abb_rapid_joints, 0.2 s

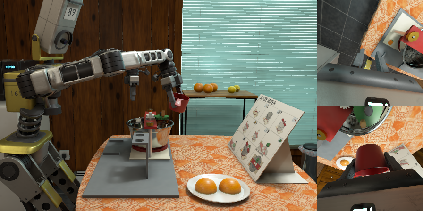R joints 106 4 -98 56 -91 87 79, 597 -39 1002, 30 -12 -95, 48 88 4, 78. L joints 121 62 -110 116 -74 91 -114, 383 262 974, 0 0 -100, 25 -97 0, 32. Torso joints 345. Base. Camera 473 -1291 1227, 3 98 -19, 100 -3 1
T_ROB_R: MoveAbsJ [105.9,4.2,-98.3,55.6,-90.8,87.3,79.4], vmax, fine, tool0;
T_ROB_R: g_MoveTo 77.7;
T_ROB_L: MoveAbsJ [121.1,61.6,-110.3,115.6,-73.9,90.6,-114.3], vmax, fine, tool0;
T_ROB_L: g_MoveTo 32.2;
Set_torso [345.2];
Set_base [0.0,0.0,0.0];

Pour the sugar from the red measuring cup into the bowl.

T_ROB_R: MoveAbsJ [101.3,4.4,-101.6,52.3,-96.5,79.3,73.6], vmax, fine, tool0;
T_ROB_R: g_MoveTo 68.0;
Set_base [-0.1,0.0,0.0];
